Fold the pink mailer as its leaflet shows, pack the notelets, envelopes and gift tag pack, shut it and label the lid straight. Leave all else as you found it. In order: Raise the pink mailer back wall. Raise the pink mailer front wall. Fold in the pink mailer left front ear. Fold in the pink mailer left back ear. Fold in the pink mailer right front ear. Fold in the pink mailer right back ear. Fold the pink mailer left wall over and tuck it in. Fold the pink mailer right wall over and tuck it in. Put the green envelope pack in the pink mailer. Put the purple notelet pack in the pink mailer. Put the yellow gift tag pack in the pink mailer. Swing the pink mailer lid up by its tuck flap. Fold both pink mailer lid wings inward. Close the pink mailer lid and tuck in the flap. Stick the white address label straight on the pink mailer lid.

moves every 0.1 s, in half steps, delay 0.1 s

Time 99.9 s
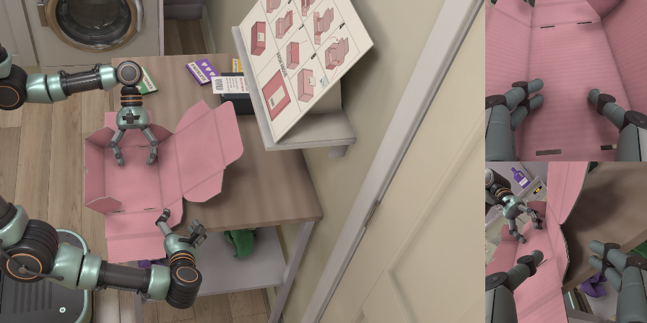C550 R486782434491534594585552490060t500461646i512538646m488538647e416739383 L452787485511572431401510494060t500539646i512462646m488462647e368750510

hold
R502502501
hold
hold
R480490517500490500500
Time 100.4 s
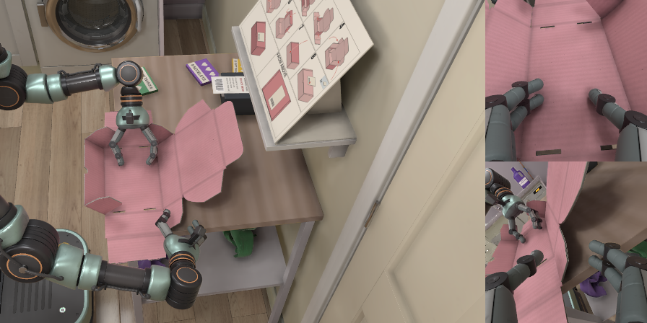C550 R486782433491534594585552490060t500461646i512538646m488538647e417739383 L452787485511572431401510494060t500539646i512462646m488462647e368750510

R454476528500482500500
R434462526500486500500
R425458521
R429468548501500498500
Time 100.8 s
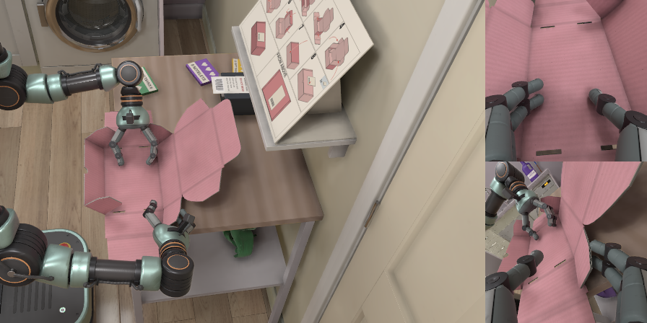C550 R476776438483535592586551497061t500461646i512540646m488538647e410742382 L452787485511572431401510494060t500539646i512462646m488462646e368750510

R445486578501504496500
R466504586502510492500i500496501 Lm500502500
R479516577503514489500
R493520557502512488500
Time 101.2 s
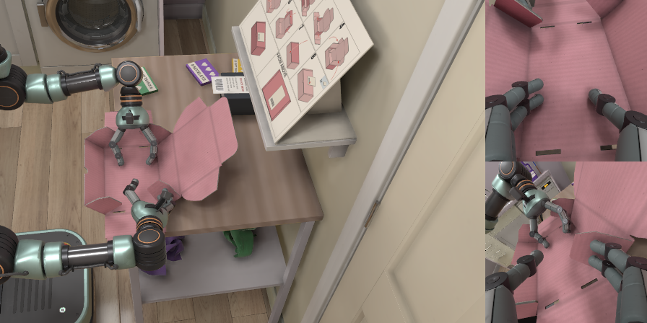C550 R465774452490535593588547492061t500461646i512538647m488538647e395748384 L452787485511572431401510494060t500539645i512462646m488462647e368750510

R501520540501508490500i500499500
R510522528500506492500i500500499
R516520517501504496500i500501500
R511496484500496506500i500501500 L498536501503498497500m500503500
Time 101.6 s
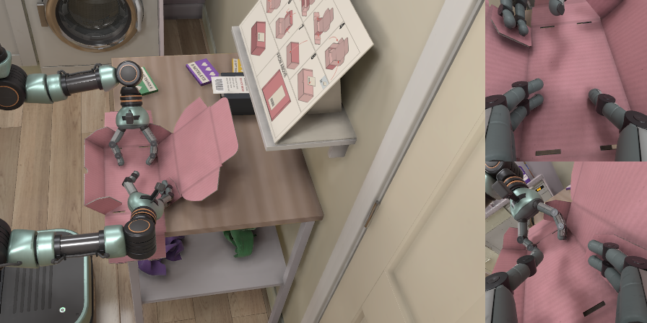C550 R465778460498534594590541487060t500461646i512537647m488538647e389750391 L451787485511572431401510494060t500539645i512462646m488461646e368750510

R505472447500488515500i500501500 L496530501501498496500
R517468424499484518500 L492496493495498494500
R531478419497482516500 L487458488493496496500
R531492432500484500500 L491416495
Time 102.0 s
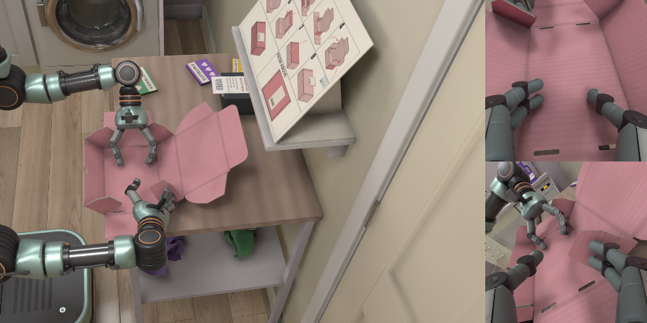C550 R468774448487534593587549494060t500461646i512538647m488538647e395748385 L450786484512570430401510493058t500538646i512462646m488463647e367751510

R517500444505488483500t500496500i500504500m500504500 L492398514501498496500t500504499i500497500m500496500
R495494463512490472500t500489500i500512500m500512500 L488404534507500498500t500506499i500495500m500493500
R475480478516492474500m500511500 L485422550508498502500t500505499
R461462492509496484500 L486454561492490512500
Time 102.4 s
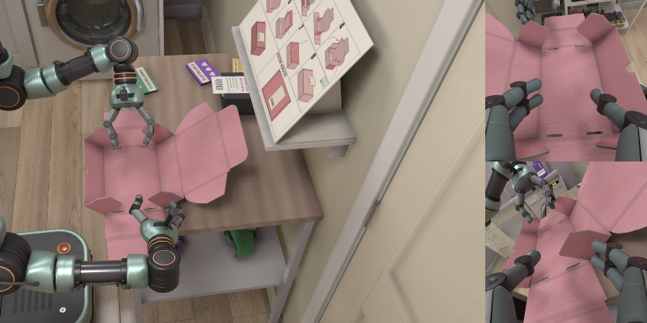C550 R470772438482531594592539505073t500454646i512544647m488544647e402744378 L449766488514571431401511492066t500542646i512459646m488460647e367751510

R453450503498500493500 L484484566475480522500
R447444517486502498500 L484498568465476527500
R444448527481502501500 L482504566461476524500
R439464530478502497500 L484524566467490505500
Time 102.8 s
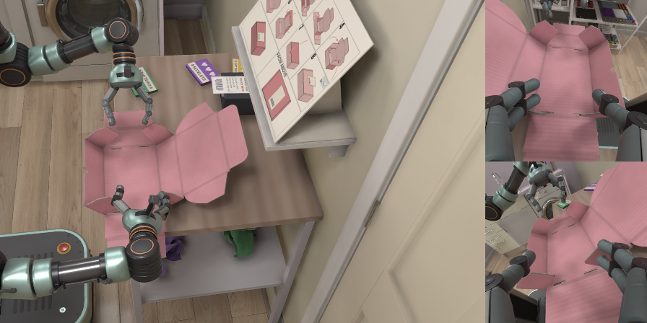C550 R460763439484535592594534503082t500450646i512549647m488549647e393743370 L446762501514561422403494478069t500544646i512458646m488457646e364751533

R434484532479498494500 L488548567477504485500
R431496536481494488500 L495564553490516466500
R432500538482490482500 L496576534498520460500
R434500539484488476500 L491582508502516471500
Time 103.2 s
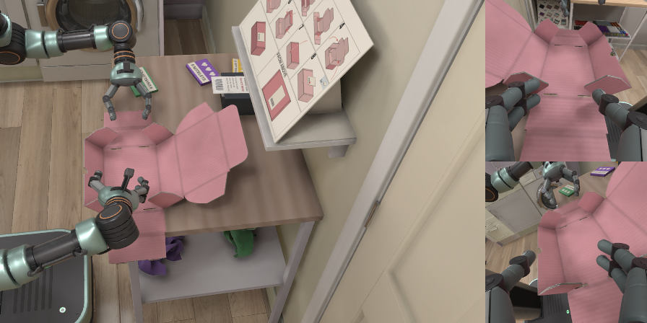C550 R447760446485550585596528500082t500450646i512549647m488549647e383744369 L445773513517547413402504483069t500544646i512458646m488457646e357747550

R434502539485486475500 L484584491
R437504537485484473500 L487572488
R443504535487484473500 L493556494
R464502523491490483500 L498532499
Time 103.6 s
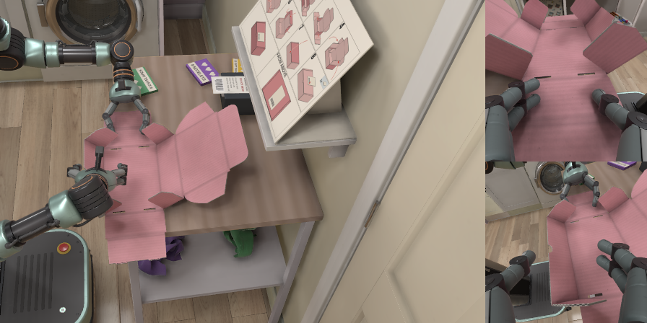C550 R434760454488562578599509508082t500450646i512549647m488549647e371749383 L443787512516546413402512488069t500544645i512458646m488457646e356748545

hold
R504504501500498500500 L499532502
Lt500502501
Lt500502501m500502501
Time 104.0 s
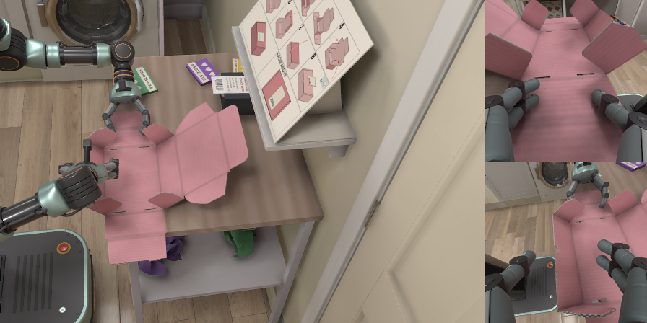C550 R430761456489564576599504511082t500450646i512549647m488549647e365750393 L443788512516545412401511488069t500543645i512458646m488456646e358748545

hold
Lt500502501
R506498502
hold
Lt500502502
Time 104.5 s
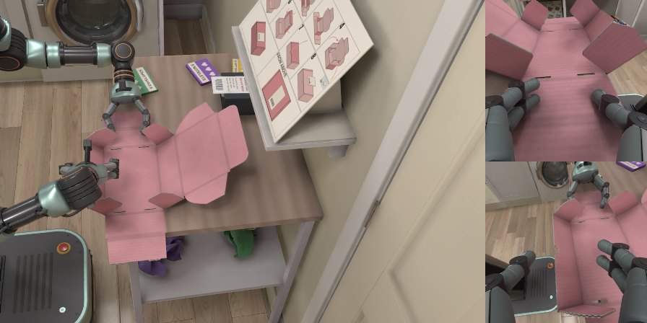C550 R430761456489564576599504511082t500450646i512549647m488549647e365750393 L443787512516544412401511488069t500544645i512458646m488457646e358748545

R503500503
hold
Lt500503501
R504518516501502504500
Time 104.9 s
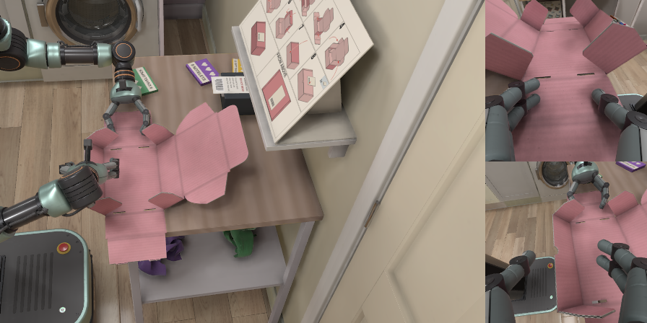C550 R430761456489564576599504511082t500450646i512549647m488549647e365750393 L443787512515544412401511488069t500543646i512458646m488457647e359748545

R501554544503506509500
R498580562509506511500 L496532501
R495586557512502508500
R501578538 Lt500503500
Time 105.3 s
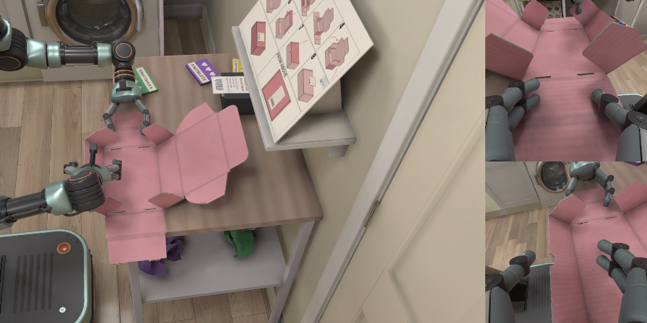C550 R429772465487560579599509509082t500450646i512549647m488549647e361750405 L443787512515544412401511488069t500543646i512458646m488457647e359748545

R512562522501502502500
R526536516497508510500
R540510514496516520500
R545496516496520526500
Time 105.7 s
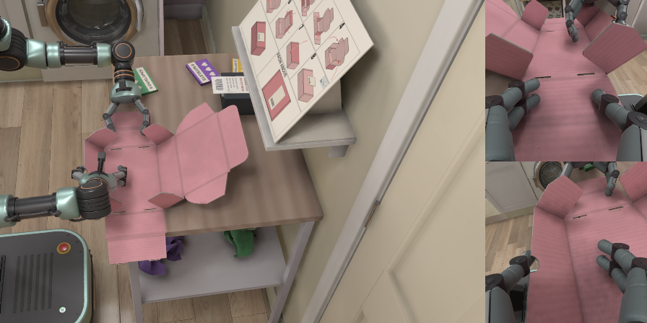C550 R432783470487558581599514506083t500449646i512549647m488549647e361750410 L443787512516545412401511488069t500544645i512458646m488457647e358748545

R546492514496518526500
R540494512497512518500
R536498511495508511500t500501500 Lt500504500
R526506510 Lt500504501
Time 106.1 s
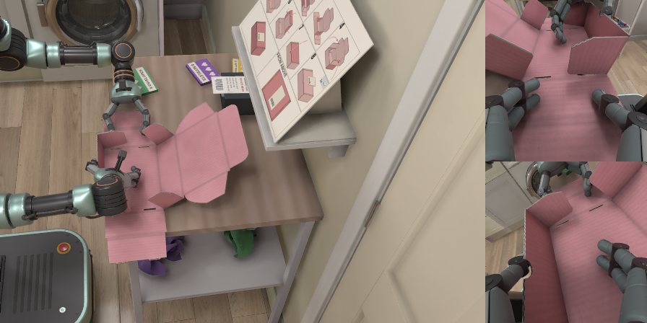C550 R440782472487558581595529495084t500448646i512549647m488549647e370751412 L443787512516545412401511488069t500544645i512458646m488457647e358748545

R515516507
R508524502498502499500t500503500
R502530501496502501500
R499532502t500506500m500503500 L496516507t500514500i500491500m500493500
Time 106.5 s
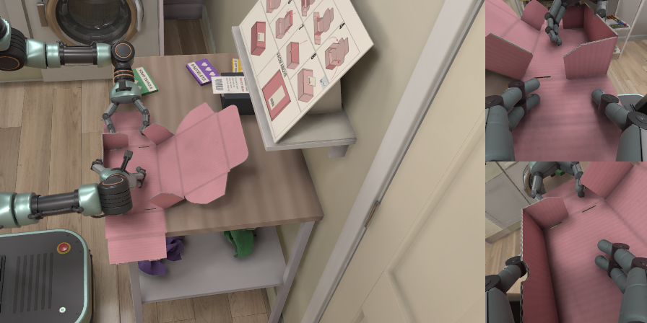C550 R443783473488558580595529493086t500445645i512549647m488546646e373751413 L443787512516545412401511488069t500543645i512458646m488456647e358748545

R498530501494500505500t500508500m500505501 L495488517t500525499i500483500m500482500
Rt500509500m500507501 L473472527499494498500t500529498i500484500m500479499
Rt500512501m500509502 L433466528486484498500m500488499
Rt500513501m500511502 L399480522478478497500t500501500m500497500
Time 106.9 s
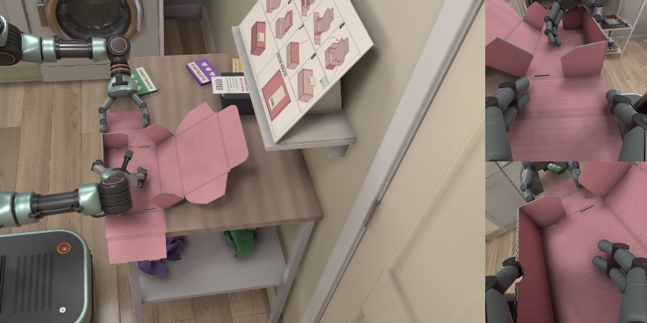C550 R444783473489559580596527493087t500442644i512549647m488543645e372751413 L439784516519544412402511484108t500566645i512442647m488439647e354747549

Rt500515501m500512502 L390490517477474493500t500493501m500502500
Rt500515501m500512501 L393498516477470485500t500492501
Rt500515501m500512501 L397506515482468478500
Rt500515501m500513501 L409522510488466469500
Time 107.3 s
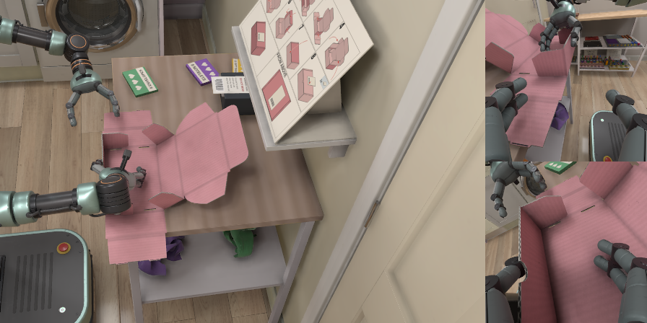C550 R443783473489559580596527493085t500446645i512549647m488546646e372751413 L416782520539528412408514464105t500562645i512440647m488440647e325735560

R500530500t500515501m500513501 L425542505495466461500
Rt500515501m500514501 L449570503500468458500
Rt500516501 L475592501503476468500
Rm500514501 L504594499502486480500
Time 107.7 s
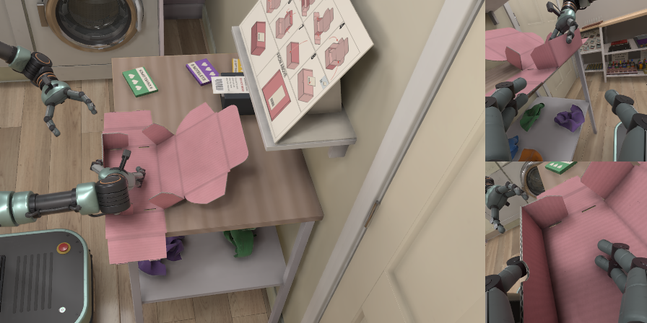C550 R443783473489559580596527493084t500447645i512549647m488547646e372751413 L402792522564512424426536443104t500561645i512440647m488440647e310729554

Rm500515500 L534574500500496492500
Rt500516500 L556550502
Rm500516500 L572524505502500501500
Rt500516500m500516500 L561508504
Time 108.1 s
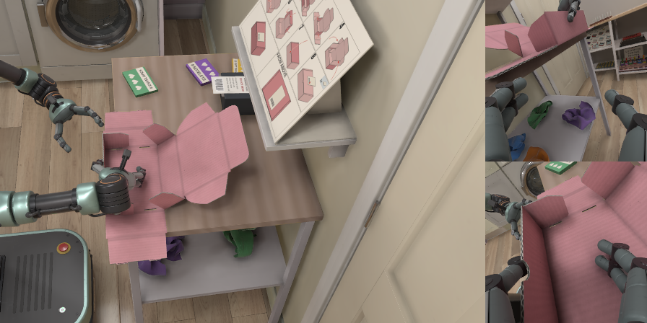C550 R443783473489559580596527493083t500448646i512549647m488547647e372751413 L408806522568507427431541440104t500561645i512440647m488440647e321741544

L535502502
Rt500517500m500517500
hold
Rm500518499
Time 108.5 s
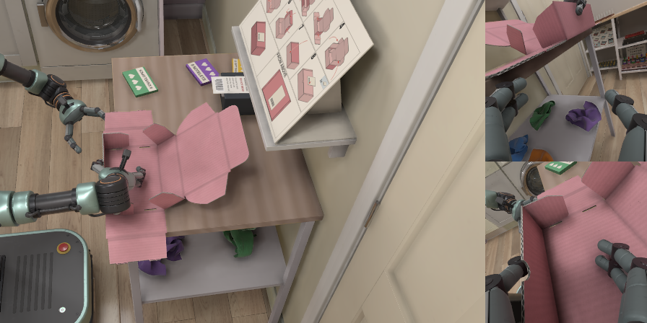C550 R443783473490559580596526493083t500449646i512549647m488548647e372751413 L414806522568508427431541440104t500561645i512440647m488440647e326743543

hold
Rt500516499m500518499 L506502500
L508502500
L508502502
Rm500518499
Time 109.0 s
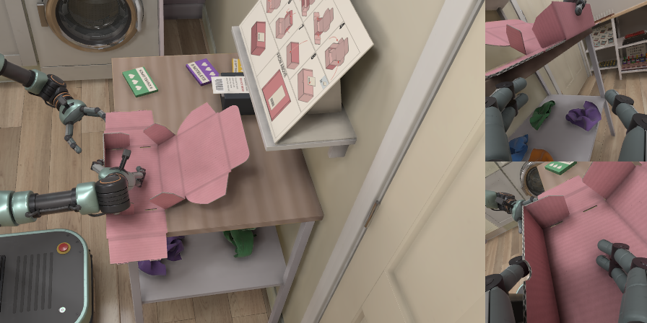C550 R443783473490559580596526493082t500450646i512549647m488549647e372751413 L414806522568508427431541441104t500561645i512440647m488440647e326743543

L506502502
Rm500518498 L506502500
L506500500
L503480511507508496500
L502454528517518486500
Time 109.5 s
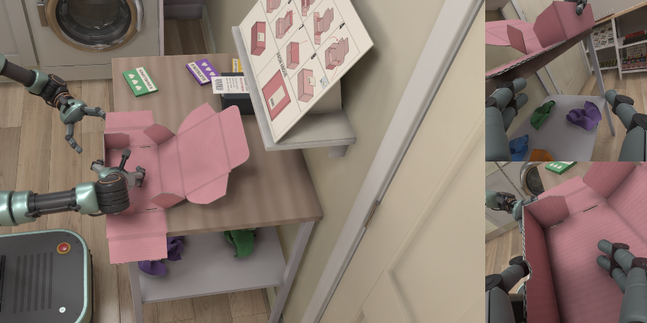C550 R443783473490559580596526493082t500451645i512549647m488550646e371751413 L415806522567508427431541441104t500561645i512440647m488440647e326743543

Rt500513500 L512438529523526480500
L528436517525530478500
Rm500517499 L539436503526532476500
L544436492529534473500
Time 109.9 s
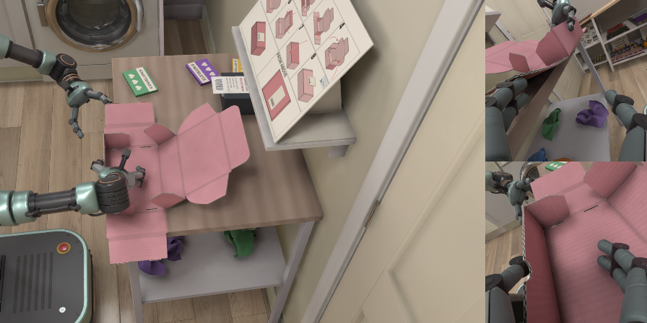C550 R443783473490559580596526493082t500451645i512549647m488550646e372751413 L417793527554513417429560463103t500561645i512441647m488441647e325739553

L543442482530530471500i500498500
Rt500512499 L545444474532530470500
Rt500511500 L549454471535528469500
L557460469536528465500i500498500
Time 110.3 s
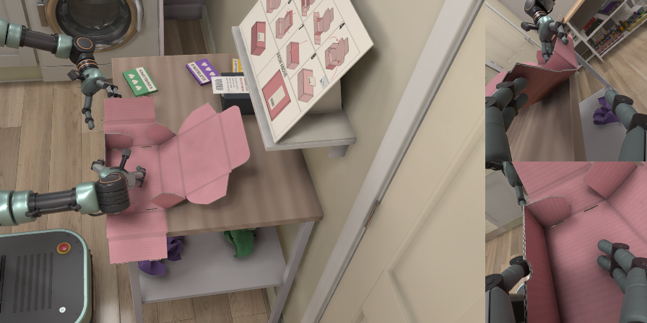C550 R443783473490559580596526493081t500451645i512549647m488550646e371751413 L424781523538523410439579494103t500561645i512441647m488440647e331738559

Rt500510500 L564466467536526463500i500498500
L567472466534526462500i500498500
Rt500510500 L567478466535524460500
Rt500509500m500517500 L567484466535524460500
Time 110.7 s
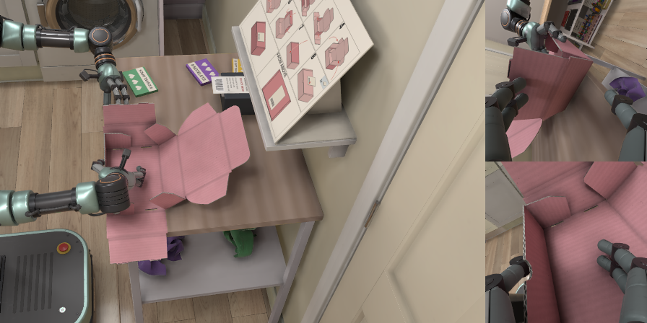C550 R443783473490559580596526493082t500451646i512549647m488550646e371751413 L436774516529537412465590526104t500561645i512440647m488440647e341742556

L564488467535524460500
Rt500508500 L566488470535524460500
L568490475535522460500
L571494478534520458500
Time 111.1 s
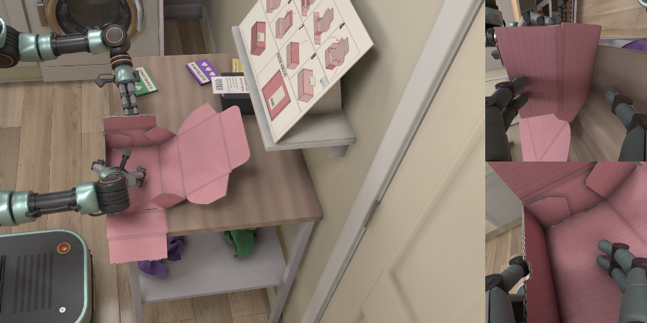C550 R443783473490559580596526493082t500450646i512549647m488549647e371751413 L449772510527550418499586552104t500561645i512439647m488440647e354748547

Rt500508500 L577504481528522456500i500500499
Rm500518499 L584512479520526456500
L582518479503532461500
L575522479490536466500i500503501
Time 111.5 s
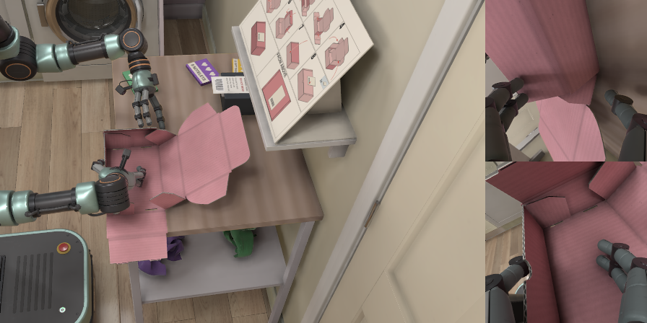C550 R443783473491559580596526492082t500450646i512549647m488549647e371751413 L464772506530554421535571562105t500561645i512437645m488440647e368749537

Rt500507500m500518498 L550520480480538471500i500504501
L520514477475538474500i500506502
Rm500519498 L491506481484528478500i500507502
L477500487496514484500i500507502
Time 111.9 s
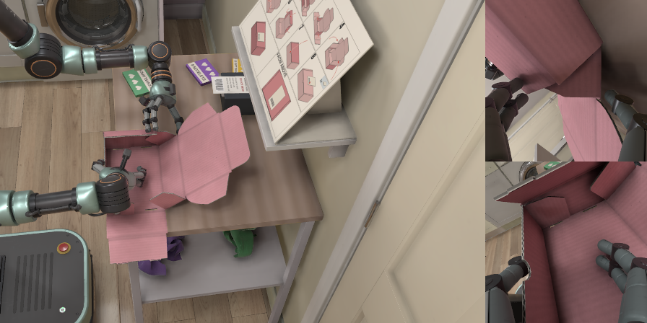C550 R443783473490559580596526492083t500449645i512549647m488548646e371751413 L471774501516535408563568537105t500561645i512438646m488440647e385744536

L471498491506504487500
Rm500521499 L471498493508502488500
L471498493507502490500
Rm500521499 L471498493507502490500i500501500
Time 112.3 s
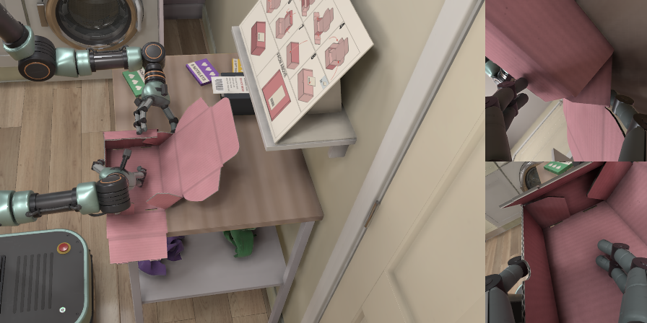C550 R443783473490559580596526493083t500449645i512549647m488548646e371751413 L465773499515536408571561535103t500562645i512442647m488440647e381746535

Rm500521498 L468500495507502490500
Rm500522498 L468502495507500492500t500498501i500500499
L469502493507500492500i500499500
Rt500508501 L469502493507500492500
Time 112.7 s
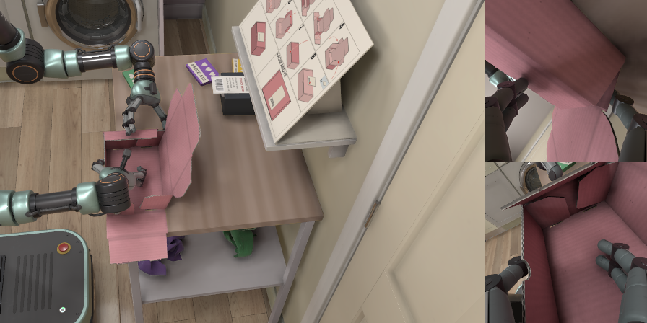C550 R443783473490559580596526492083t500449645i512549647m488548647e371751413 L459772498517539409576554537104t500562645i512442647m488440647e373749534

L475506492509498492500
Rm500523498 L488512492511496493500t500497500i500499500
Rm500523497 L496514493511496491500
L495516494514496489500t500496500
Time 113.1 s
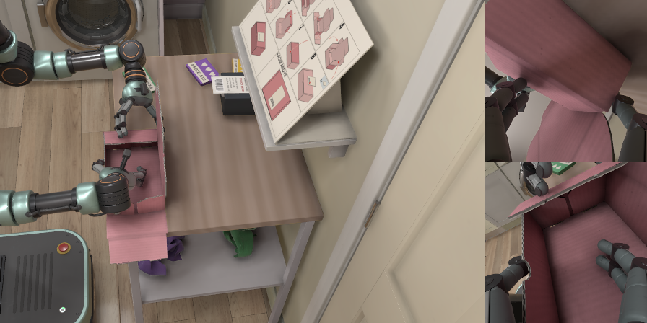C550 R443783473490559580596526493083t500449646i512549647m488548647e371751413 L455773497520543412579546541105t500563645i512441647m488440647e367750533

Rt500508500 L495516494514498488500
L497516497512498489500t500496501
Rm500524497 L497514497509498492500t500496501
Lt500496501
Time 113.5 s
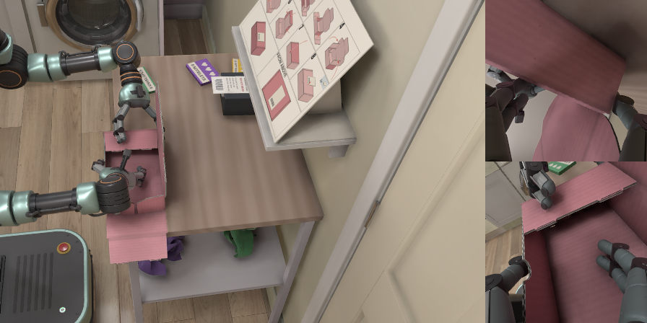C550 R443783473490559580596526493083t500450646i512549647m488549646e372751413 L455775496526548416582534545104t500562645i512441647m488440647e363751531

Rt500507500
hold
Lt500495501i500498500
Rm500524497 L501510502505490506500
L503512509510478509500
